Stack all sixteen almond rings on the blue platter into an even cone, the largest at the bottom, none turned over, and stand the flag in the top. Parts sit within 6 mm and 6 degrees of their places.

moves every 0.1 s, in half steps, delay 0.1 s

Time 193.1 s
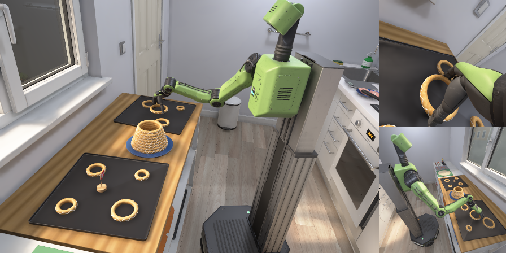C529 R466675620500600503444497583096t516485622i521605624m504606625r488601622e553642597

Rt499509503i500495502m500499500r500499500
Rt499507502i500496501
R500500498t499506502i500498501m500501500
R500494486500496500500t500509503i500494502m500499500
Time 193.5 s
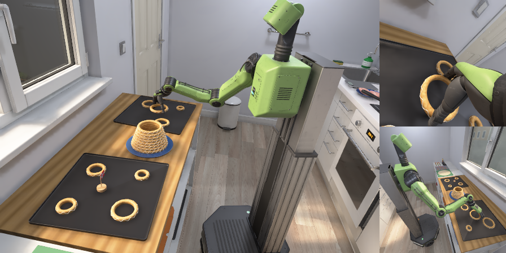C529 R466674620500600503445497583096t515484622i521605624m504606625r488601622e553642597

R498486469500490500500t500513504i499491503m500497501r500498501
R499478451500484500500
R498472437500480500500t500514504i499491503r500497501
R498466423500474500500r500498500
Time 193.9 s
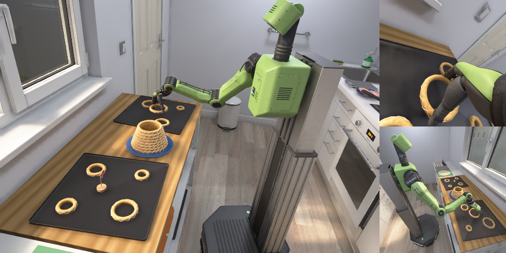C529 R465672614500600504439497579096t515484622i521605624m504606625r488601622e553644596

R496462413500470500500
R497460407498468498500
R495458404498466498500
R495460406500464500500
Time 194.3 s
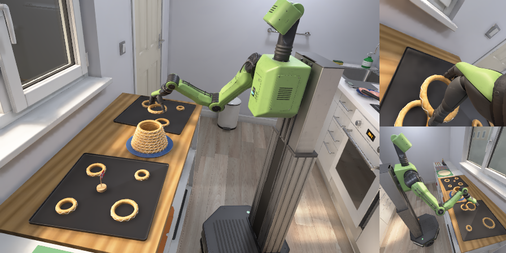C529 R465664596500600503423498564096t515484622i521604625m504606625r487601622e551647588

R496460409500464500500
R498462409498466500500
R496466411498466500500r500497500
R496470413500464500500
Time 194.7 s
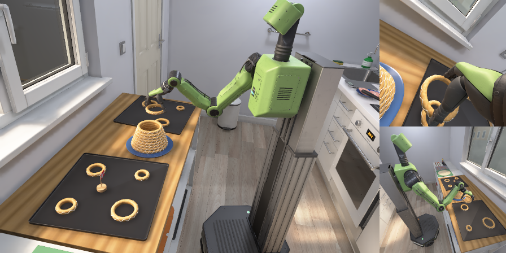C529 R464655576499600503409498541096t515484622i521604625m504606625r487601622e547649577

R498474413500466498500
R498480413498466500500i500492502r501499501
R498486413498466500500
R499490415500464500500
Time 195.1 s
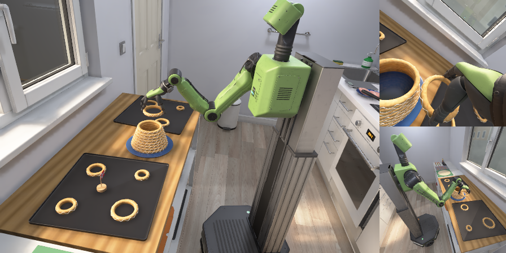C529 R464649558498600502401498515096t515484622i521604625m504605625r487600622e542650563

R499494415500464500500
R499498417500468500500
R498498423498470500500
R498498437500474500500
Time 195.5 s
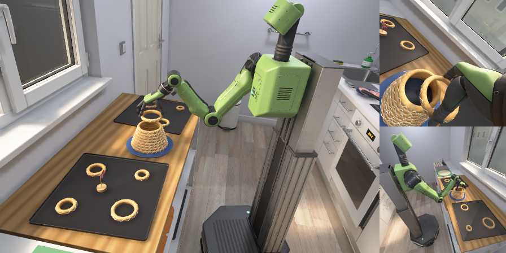C529 R463648539498600502401498489096t515483621i521603625m504605626r488600622e541649549

R499500451500482500500
R500500474498490500500
hold
hold
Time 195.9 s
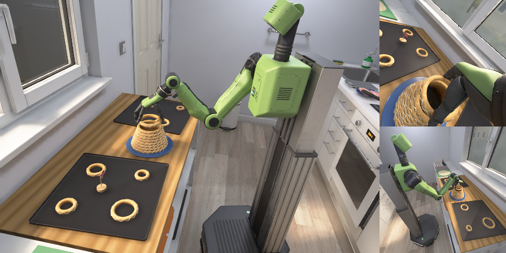C529 R463648529498600502403498475096t515483621i521603625m504605626r488600622e540648541

hold
R498514498496504499500
R494526497494508499500
R496528499
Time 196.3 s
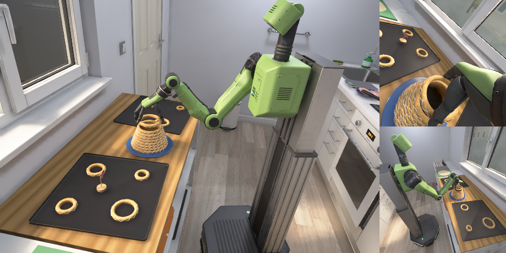C529 R463649529498600501403498476096t515483621i521603625m504605626r488600622e541648541

R498520502
R500512500
hold
hold
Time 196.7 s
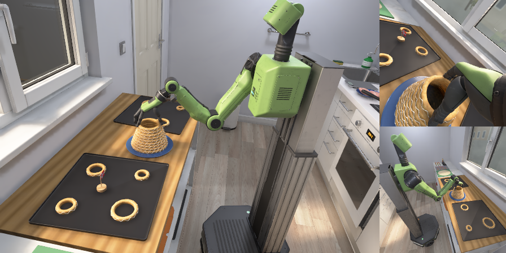C529 R462653529498600499402498478096t515483621i521603625m504605626r488600622e543650542

Rt500511504i500495502r499499500
Rt500503501i500499500m500499500r499500500
Rt500499500i500501500m500501500r500501500
Rt500498499i500503499m500503499r501503500
Rt500497498i500504498m500504498r501504500
Rt500496498i500505498m500505498r500505500
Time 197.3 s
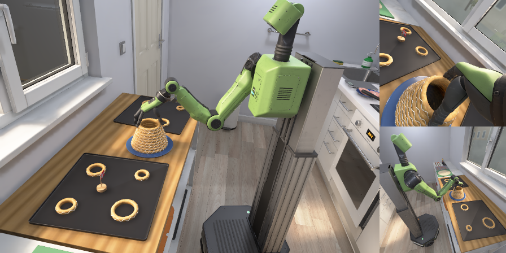C529 R462653529498600499402498478096t514481620i521604625m504606625r488601622e543650542

Rt500493495i500514492m500510494r500512495
Rt500496497i500515490
Rt501499498i500510493r500509494
Ri500502497r499506496
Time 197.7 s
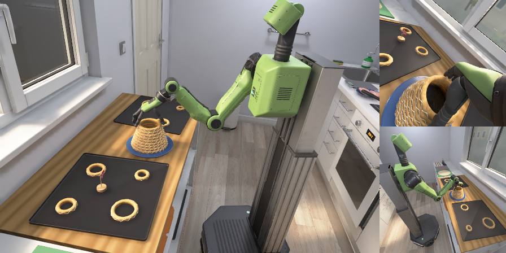C529 R462653529498600499402498478096t514475616i521615620m504615620r488612619e543650542

R500496500t500502501
R500482500
R500466500
R500460500
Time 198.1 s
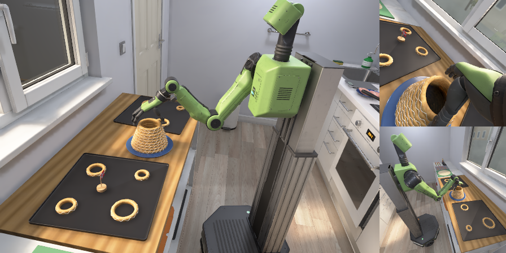C529 R462652529498600499402498478096t515477617i521617617m504617619r487617615e542649542

R500462500
R500476500
hold
hold
